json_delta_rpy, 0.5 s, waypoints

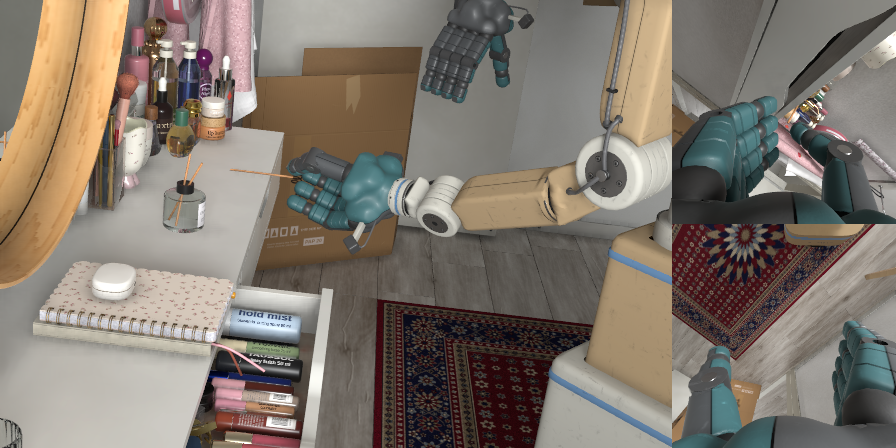R 661 -243 93, 0 0 -100, 0 100 0, 156, tips 0 -96 181, 43 93 184, 14 93 184, -14 93 184, -43 93 184. L 565 281 6, 97 22 -11, -7 67 74, 17, tips 0 23 180, 43 -20 184, 14 -20 184, -14 -20 184, -43 -20 184. Camera -623 1373 605, 66 -65 -39, -67 -74 11

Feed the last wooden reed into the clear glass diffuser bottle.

{"right": {"position": {"x": 0.0, "y": 0.2, "z": 0.0}, "rotation": {"roll": 0.0, "pitch": -0.1, "yaw": 0.0}}, "left": {"position": {"x": 5.5, "y": 6.0, "z": -1.1}, "rotation": {"roll": 1.2, "pitch": -0.8, "yaw": -1.0}, "thumb": {"thumb_x": 0.0, "thumb_y": 0.1, "thumb_z": 0.1}, "index": {"index_x": 0.0, "index_y": 0.1, "index_z": 0.1}, "middle": {"middle_x": 0.0, "middle_y": 0.1, "middle_z": 0.1}, "ring": {"ring_x": 0.0, "ring_y": 0.1, "ring_z": 0.1}, "little": {"little_x": 0.0, "little_y": 0.1, "little_z": 0.1}}}
